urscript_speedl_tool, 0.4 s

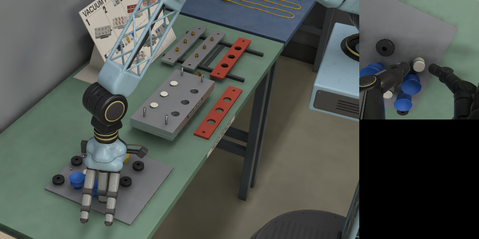R -132 1103 1089, 1 100 -3, -14 -3 -99, 34, tips 0 -30 176, 30 123 159, 0 28 178, -30 124 157. Base. Camera 1144, 3 62 78, 100 -5 0

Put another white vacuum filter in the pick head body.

speedl(in_tool([-0.002, 0.000, 0.023, 0.00, 0.00, 0.00]), a=5)
rq_move(197)
set_thumb([0.000, 0.000, 0.000])
set_index([0.000, 0.000, 0.000])
set_middle([0.000, 0.000, 0.000])
set_ring([0.000, 0.000, 0.000])
set_base([0.000, 0.000, 0.000])
